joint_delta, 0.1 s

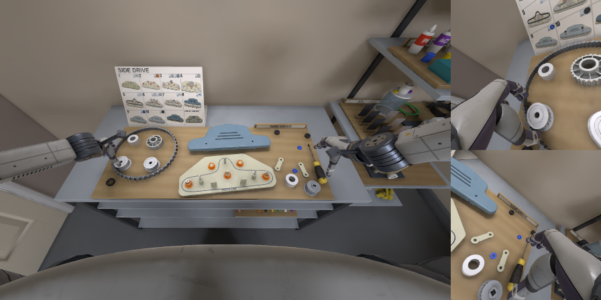R joints -39 134 -9 127 2 -27 131, 448 -360 162, 0 0 -100, 100 0 0, 96, tips 15 -12 123, 21 106 124, 4 106 125, -13 107 122, -28 104 102. L joints 78 75 -110 103 34 -52 92, 510 469 85, 0 0 -100, -82 -57 0, 71, tips 15 -4 124, 24 -89 125, 6 -90 125, -10 -40 66, -21 -39 60. Torso joints 754. Base. Head 0 54. Camera 123 0 675, 58 0 -81, 0 -100 0

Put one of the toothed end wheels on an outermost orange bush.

L494496499496493502507500t500500500i500500500m500500500r500500499l500499500 B500500500 E499500
